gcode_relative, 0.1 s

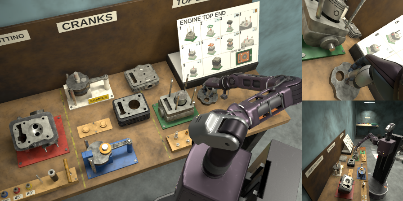R 156 -541 34, 0 0 -100, 97 -25 0, 16, tips 14 26 106, 19 54 105, 3 55 105, -8 34 56, -18 33 50. Base. Camera 103 353 1210, 20 -52 -83, -91 -42 4

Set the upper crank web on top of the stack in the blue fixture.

G91 G1 X0.3 Y-0.1 Z1.4 A0.0 B0.0 C0.0 S0.9
